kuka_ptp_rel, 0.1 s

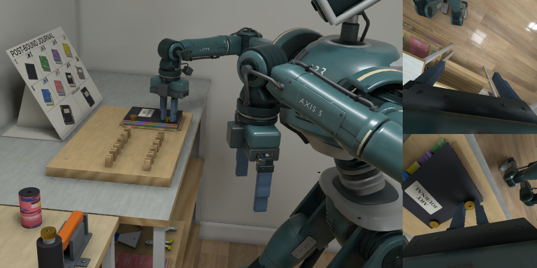R joints 58 83 -58 113 -94 91 154, 376 -407 67, 1 0 -100, -82 58 -1, 22. L joints 104 77 -80 127 109 -106 53, 320 305 201, -1 -2 -100, 0 100 -2, 110. Torso joints 355. Base. Camera 551 1015 586, -18 -91 -37, -98 17 5

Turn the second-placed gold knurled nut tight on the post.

R: PTP_REL {A1 -0.09, A2 -0.10, A3 0.10, A4 -0.17, A5 0.16, A6 0.03, A7 1.45}
R: GRIP(0.0)
